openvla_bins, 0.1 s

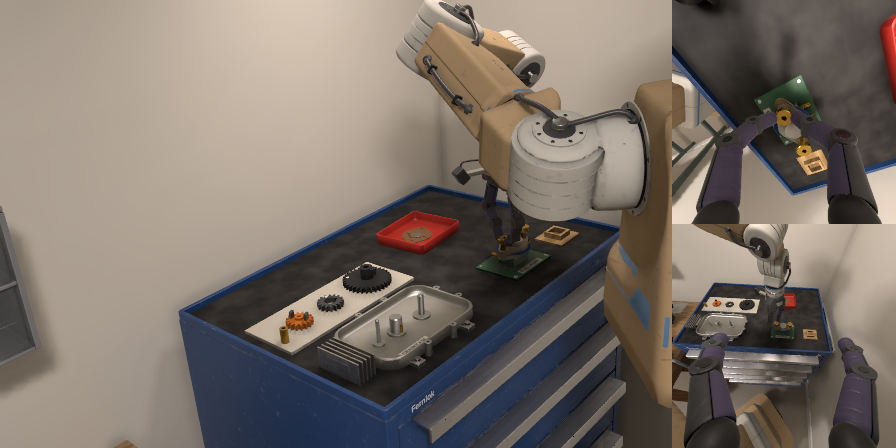R 465 -178 1096, -59 29 76, 67 -35 65, 126, tips 0 -74 146, 0 74 147. L 284 19 1343, 10 91 39, -35 -34 87, 14, tips 0 16 145, 0 -15 146. Base. Camera 634, -10 -92 -39

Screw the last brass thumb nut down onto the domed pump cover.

128 128 128 128 128 128 255 128 128 128 128 128 128 128 128 127 133 167 144 0 128 128 128 128 128 128 128 128 128
